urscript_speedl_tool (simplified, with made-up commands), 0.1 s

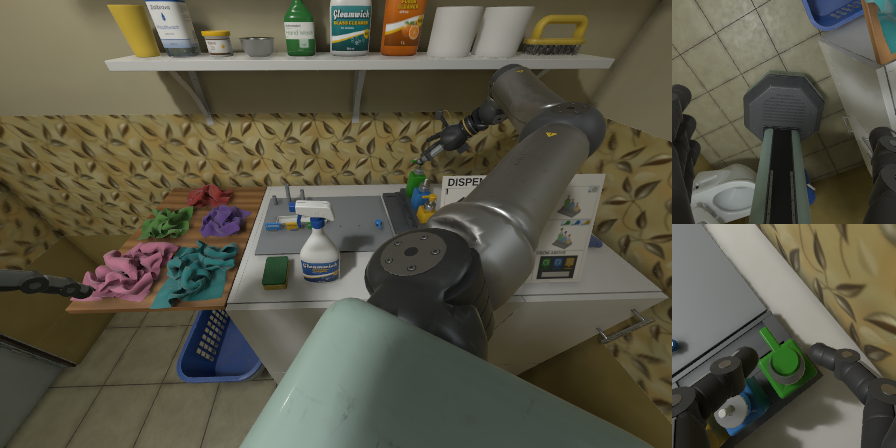R 307 361 741, -55 76 34, 51 -2 86, 38, tips 0 -29 144, 23 101 130, 0 27 146, -23 102 130. L -392 277 101, 0 100 0, 49 0 87, 126, tips 0 76 145, 23 -74 147, 0 -74 147, -23 -74 147. Base. Head -61 42. Camera 1408, 0 68 74, 100 0 0

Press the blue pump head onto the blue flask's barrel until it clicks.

right: speedl(in_tool([0.060, -0.093, -0.097, -0.26, 0.19, 0.57]), a=5)
right: rq_move(178)
right: set_thumb([0.000, 0.000, 0.000])
right: set_index([0.000, 0.000, 0.000])
right: set_middle([0.000, 0.000, 0.000])
right: set_ring([0.000, 0.000, 0.000])
left: speedl(in_tool([0.000, 0.000, 0.000, 0.00, 0.00, 0.00]), a=5)
left: rq_move(0)
left: set_thumb([0.000, 0.000, 0.000])
left: set_index([0.000, 0.000, 0.000])
left: set_middle([0.000, 0.000, 0.000])
left: set_ring([0.000, 0.000, 0.000])
set_base([0.000, 0.000, 0.00])
set_head([0.00, 0.00])
